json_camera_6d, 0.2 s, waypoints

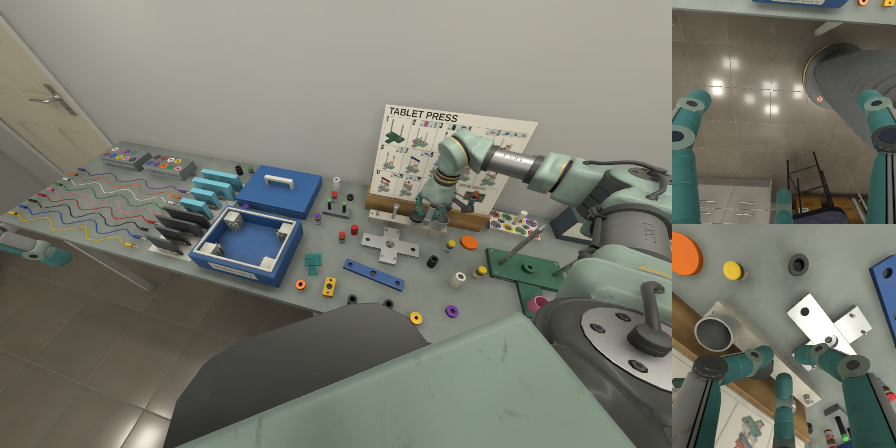R 287 -23 706, 0 63 78, -100 5 -3, 25, tips 0 -20 146, 18 10 146, -18 10 147. L -408 59 247, 0 63 78, 95 -25 20, 142, tips 0 82 147, 71 -41 147, -71 -41 147. Base. Camera 681, 0 -63 -78
{"right": {"position": [0.287, -0.023, 0.706], "rotation": [0.056, 0.776, -0.628, -0.998, 0.045, -0.033], "gripper": 0.025, "thumb": [0.000, -0.020, 0.146], "index": [0.018, 0.010, 0.146], "middle": [-0.018, 0.010, 0.147]}, "left": {"position": [-0.408, 0.059, 0.247], "rotation": [-0.315, -0.739, 0.595, 0.949, -0.245, 0.198], "gripper": 0.142, "thumb": [0.000, 0.082, 0.147], "index": [0.071, -0.041, 0.147], "middle": [-0.071, -0.041, 0.147]}, "base": [0.000, 0.000, 0.000]}

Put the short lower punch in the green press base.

{"right": {"position": [0.287, -0.023, 0.707], "rotation": [0.056, 0.776, -0.628, -0.998, 0.045, -0.033], "gripper": 0.025, "thumb": [0.000, -0.021, 0.147], "index": [0.018, 0.010, 0.147], "middle": [-0.018, 0.010, 0.147]}, "left": {"position": [-0.408, 0.058, 0.247], "rotation": [-0.315, -0.739, 0.595, 0.949, -0.245, 0.198], "gripper": 0.142, "thumb": [0.000, 0.082, 0.147], "index": [0.071, -0.041, 0.147], "middle": [-0.071, -0.041, 0.147]}, "base": [0.000, 0.000, 0.154]}
